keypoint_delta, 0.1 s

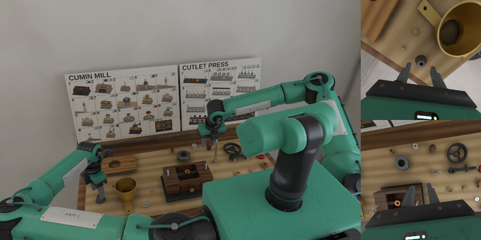R 125 757 972, -8 96 27, 96 0 28, 32. L -335 866 786, 1 100 -2, 69 -2 -72, 52. Camera 932, 0 55 84, 100 0 0

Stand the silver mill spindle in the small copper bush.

R530485541502503488502503488 L500500500
